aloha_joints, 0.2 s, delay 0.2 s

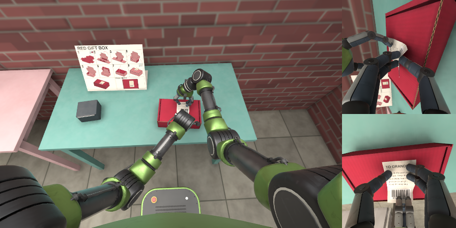R joints -5 28 66 41 -86 100, 640 -98 103, 0 2 -100, -9 -100 -2, 30, tips 0 -24 146, 12 23 147, -12 23 147. L joints -41 10 87 -8 -84 31, 560 -95 110, 80 -13 -58, -57 10 -82, 0, tips 0 7 145, 12 -5 145, -12 -6 146. Torso joints 736. Base. Camera 103 -3 905, 50 -2 -87, -4 -100 0
[-0.715, 0.172, 1.517, -0.135, -1.467, 0.548, 0.00, 0.000, 0.007, 0.145, 0.012, -0.005, 0.145, -0.012, -0.006, 0.146, -0.088, 0.486, 1.145, 0.707, -1.498, 1.746, 0.24, 0.000, -0.024, 0.146, 0.012, 0.023, 0.147, -0.012, 0.023, 0.147, 0.736, 0.000, 0.000, 0.000]

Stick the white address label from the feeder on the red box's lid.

[-0.713, 0.171, 1.511, -0.135, -1.460, 0.548, 0.00, 0.000, 0.001, 0.143, 0.012, 0.001, 0.142, -0.012, -0.001, 0.144, -0.094, 0.417, 1.238, 0.709, -1.515, 1.767, 0.24, 0.000, -0.024, 0.145, 0.012, 0.023, 0.147, -0.012, 0.023, 0.147, 0.736, 0.000, 0.000, 0.000]
